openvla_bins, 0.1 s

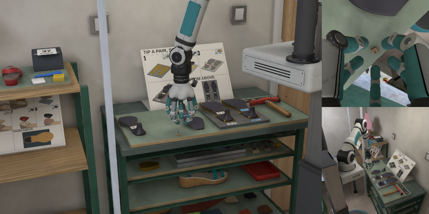R 82 45 1619, 3 94 33, 2 33 -94, 45, tips 0 -31 146, 29 -9 146, 18 24 146, -18 24 146, -28 -9 147. Base. Camera 665, -3 -94 -34

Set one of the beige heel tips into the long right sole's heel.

125 131 129 128 129 128 73 128 128 128 128 128 128 128 128 128 128 128 128 128 128 128 128 128 128
